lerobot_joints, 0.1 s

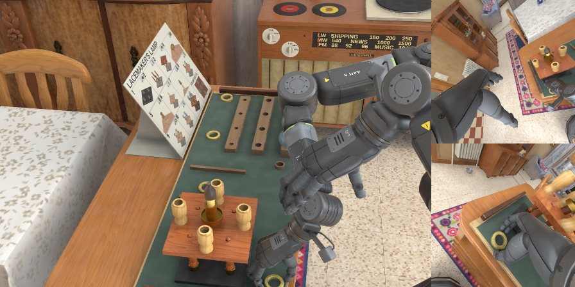R joints 83 2 -110 93 42 -73 100, 434 103 27, 0 0 -100, 99 12 0, 51, tips 15 14 124, 23 80 125, 6 80 125, -10 40 66, -21 39 60. L joints 115 58 -67 116 90 -105 57, 380 246 432, 0 0 -100, -100 0 0, 96, tips 15 12 123, 21 -106 124, 4 -106 125, -13 -107 122, -28 -104 102. Torso joints 363. Base. Camera 545 818 994, 0 -79 -61, -100 4 -6
{"right_j1.pos": 82.8, "right_j2.pos": 1.5, "right_j3.pos": -109.6, "right_j4.pos": 93.5, "right_j5.pos": 42.0, "right_j6.pos": -73.3, "right_j7.pos": 100.1, "right_grip.pos": 53, "right_thumb_x.pos": 14.5, "right_thumb_y.pos": 14.1, "right_thumb_z.pos": 124.3, "right_index_x.pos": 23.1, "right_index_y.pos": 79.8, "right_index_z.pos": 124.8, "right_middle_x.pos": 5.7, "right_middle_y.pos": 79.8, "right_middle_z.pos": 125.1, "right_ring_x.pos": -9.9, "right_ring_y.pos": 40.5, "right_ring_z.pos": 66.2, "right_little_x.pos": -21.2, "right_little_y.pos": 39.1, "right_little_z.pos": 59.6, "left_j1.pos": 115.4, "left_j2.pos": 58.4, "left_j3.pos": -66.7, "left_j4.pos": 116.4, "left_j5.pos": 90.1, "left_j6.pos": -104.5, "left_j7.pos": 56.7, "left_grip.pos": 100, "left_thumb_x.pos": 15.1, "left_thumb_y.pos": 12.0, "left_thumb_z.pos": 123.1, "left_index_x.pos": 21.1, "left_index_y.pos": -105.7, "left_index_z.pos": 124.2, "left_middle_x.pos": 4.0, "left_middle_y.pos": -106.2, "left_middle_z.pos": 125.3, "left_ring_x.pos": -12.5, "left_ring_y.pos": -106.9, "left_ring_z.pos": 121.6, "left_little_x.pos": -28.1, "left_little_y.pos": -104.4, "left_little_z.pos": 102.2, "t1.pos": 362.7, "forward.pos": 0.0, "left.pos": 0.0, "turn_left.pos": 0.0}

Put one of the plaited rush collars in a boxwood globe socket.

{"right_j1.pos": 82.8, "right_j2.pos": 1.5, "right_j3.pos": -109.5, "right_j4.pos": 93.5, "right_j5.pos": 42.0, "right_j6.pos": -73.3, "right_j7.pos": 100.1, "right_grip.pos": 43, "right_thumb_x.pos": 14.5, "right_thumb_y.pos": 19.1, "right_thumb_z.pos": 124.3, "right_index_x.pos": 24.1, "right_index_y.pos": 74.8, "right_index_z.pos": 125.8, "right_middle_x.pos": 5.9, "right_middle_y.pos": 74.7, "right_middle_z.pos": 125.2, "right_ring_x.pos": -10.0, "right_ring_y.pos": 40.6, "right_ring_z.pos": 66.2, "right_little_x.pos": -20.9, "right_little_y.pos": 39.0, "right_little_z.pos": 59.4, "left_j1.pos": 115.4, "left_j2.pos": 58.4, "left_j3.pos": -66.7, "left_j4.pos": 116.4, "left_j5.pos": 90.1, "left_j6.pos": -104.5, "left_j7.pos": 56.7, "left_grip.pos": 100, "left_thumb_x.pos": 15.1, "left_thumb_y.pos": 12.0, "left_thumb_z.pos": 123.1, "left_index_x.pos": 21.1, "left_index_y.pos": -105.7, "left_index_z.pos": 124.2, "left_middle_x.pos": 4.0, "left_middle_y.pos": -106.2, "left_middle_z.pos": 125.3, "left_ring_x.pos": -12.5, "left_ring_y.pos": -106.9, "left_ring_z.pos": 121.5, "left_little_x.pos": -28.1, "left_little_y.pos": -104.4, "left_little_z.pos": 102.2, "t1.pos": 362.7, "forward.pos": 0.0, "left.pos": -0.1, "turn_left.pos": 0.0}
